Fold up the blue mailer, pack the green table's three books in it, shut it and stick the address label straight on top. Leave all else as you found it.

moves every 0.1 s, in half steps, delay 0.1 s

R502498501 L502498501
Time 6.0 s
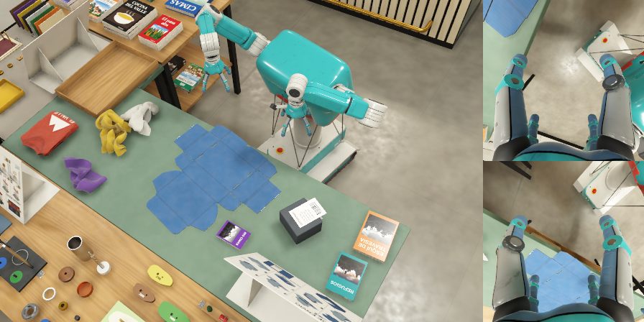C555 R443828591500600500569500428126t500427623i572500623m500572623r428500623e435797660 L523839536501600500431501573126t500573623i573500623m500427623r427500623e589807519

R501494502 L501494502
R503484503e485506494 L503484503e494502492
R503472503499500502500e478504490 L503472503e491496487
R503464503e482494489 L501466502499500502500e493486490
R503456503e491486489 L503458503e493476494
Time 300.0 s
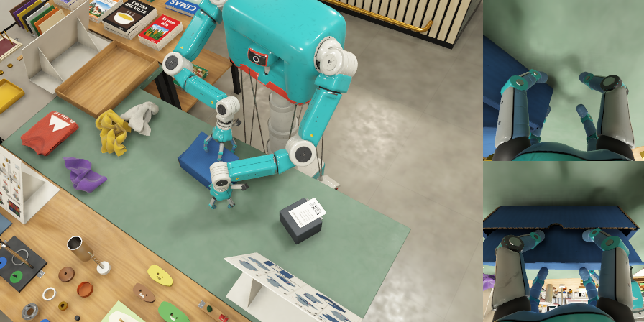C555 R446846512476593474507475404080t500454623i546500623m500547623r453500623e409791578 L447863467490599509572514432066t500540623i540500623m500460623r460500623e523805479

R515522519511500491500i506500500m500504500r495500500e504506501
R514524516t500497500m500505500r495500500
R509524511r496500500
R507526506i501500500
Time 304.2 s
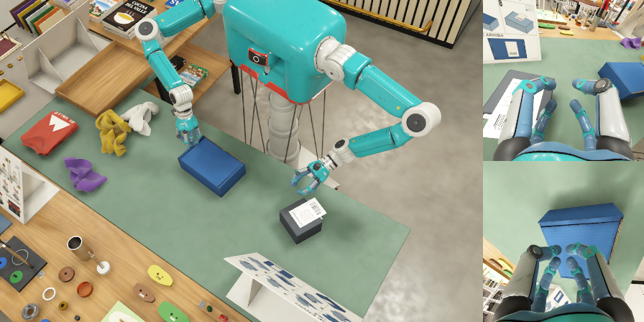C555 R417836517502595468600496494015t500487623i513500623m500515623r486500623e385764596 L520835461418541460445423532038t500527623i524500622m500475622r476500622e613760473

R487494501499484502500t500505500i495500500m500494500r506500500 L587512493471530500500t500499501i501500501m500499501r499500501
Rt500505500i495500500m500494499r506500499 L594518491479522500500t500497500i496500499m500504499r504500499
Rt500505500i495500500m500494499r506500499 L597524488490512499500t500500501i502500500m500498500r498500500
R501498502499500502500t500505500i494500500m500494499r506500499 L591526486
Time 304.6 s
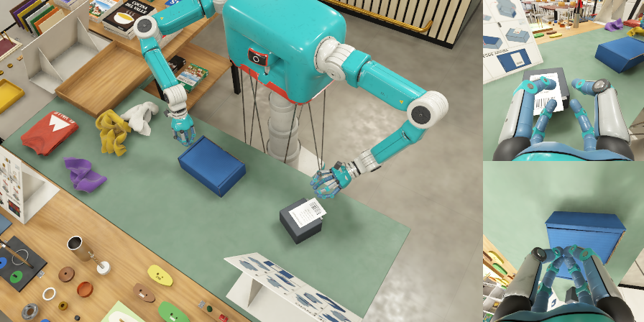C555 R414836517505595469600497507004t500492623i509500624m500509624r492500624e384762597 L539838460411534471455433559036t500525623i524500623m500476623r476500623e615753475

R501498502t500503499i495500498m500495498r505500498 L556516493t500501500
R500498500500500500500t500506497i492500496m500492496r509500496
R500498500i491500495m500491495r510500495 L500498500
Rt500506497m500491496
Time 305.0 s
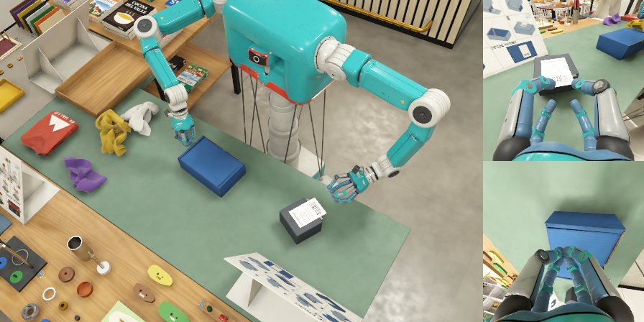C555 R414836517504595468600498507001t500493624i507500624m500507624r493500625e384762597 L551842458410534472456434560038t500526623i525500623m500474623r475500623e617753476

hold
hold
L479528488497500510500t500499500i499500500m500501500r501500500
L459556476495500519500t500494498i493500498m500507498r507500498
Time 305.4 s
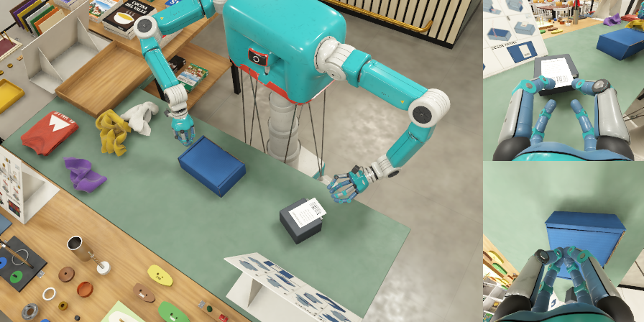C555 R414836517504595468600498507000t500493624i507500624m500507624r493500625e384762597 L551842457410534472456434561038t500526623i526500623m500474623r474500623e617753476

L457546476496500515500t500496500i496500500m500504500r504500500
Ri492500496m500492496r508500496 L464522480t500499500i499500500m500501500r501500500
L467506483t500496499i494500498m500506498r506500498
Rt500505497 L471500486500500500500t500500501i500500501m500499500r500500501
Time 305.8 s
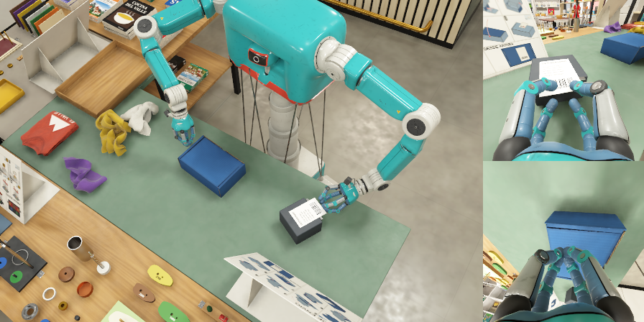C555 R414836517504595468600498507000t500493624i507500624m500507624r493500625e384762597 L542851452407524472463431563031t500522623i522500622m500478622r478500622e615769477

L484498491t500495498i493500498m500507498r507500498
Lt500500501i501500502m500499502r499500502
Lt500497499i496500499m500503500r504500499
Ri493500496m500493496 L502498501t500494498i492500497m500508497r508500497
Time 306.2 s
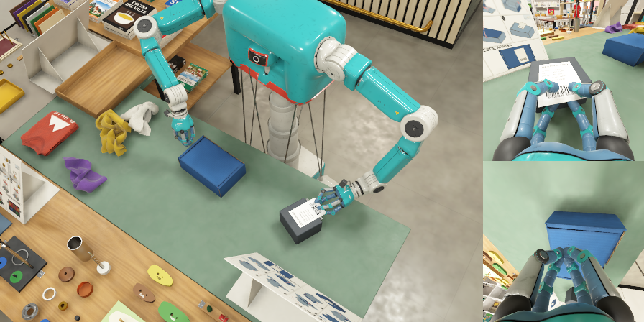C555 R414836517504595468600498507000t500493624i507500624m500507624r493500625e384762597 L538851450407524472463431563025t500519622i518500622m500481622r482500622e614771476

Lt500497501i497500501m500503501r503500501
Li498500502r502500502
Lt500499502i500500503m500500503r500500503
Rm500493496 Lt500496501i497500501m500503501r503500501
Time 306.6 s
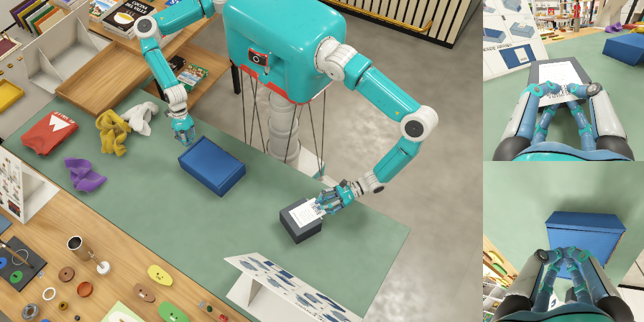C555 R414836517504595468600498507000t500493624i507500624m500507624r493500625e384762597 L539851450407524472463431563018t500516623i515500623m500484623r485500623e614771476

Rr507500496 Lt500495500i495500500m500505500r505500500
Rt500504497 Lt500495500i494500500m500506500r506500500
Lt500494500i494500500m500506500r506500500
Lt500495500i494500500m500505500r506500500
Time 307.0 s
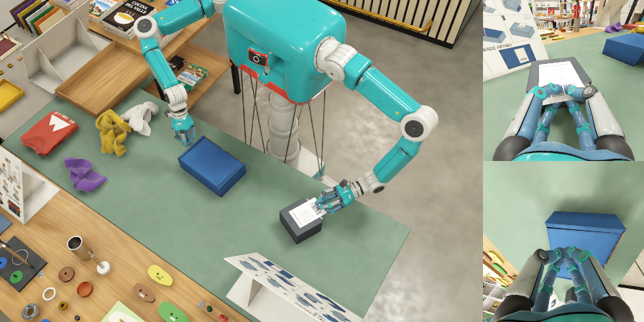C555 R414836517504595468600498507001t500493624i507500624m500507624r493500624e384762597 L539851450407524472463431563009t500511623i511500624m500489623r490500624e614771476

Lt500495499i494500499m500506499r507500499
Lt500498499i496500498m500503498r504500498
Lt500493496i489500493m500510494r511500493
Lt500488492i482500488m500517489r517500488
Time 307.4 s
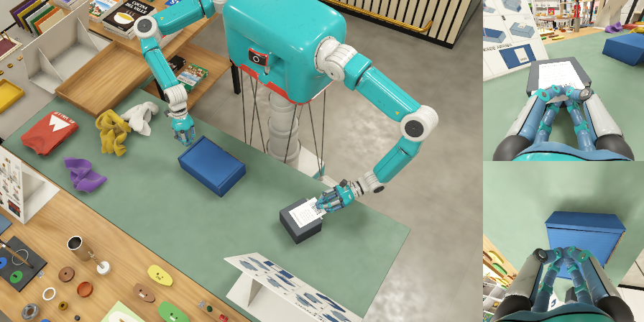C555 R414836517504595468600498507001t500493623i507500624m500507624r493500624e384762597 L539851450407524472463431563004t500508624i508500624m500491624r492500624e614771476

Ri494500496m500494496 Lt500486491i479500486m500520487r520500486
Li481500487m500519488
Lm500518488
Ri494500497r506500496 Li481500487
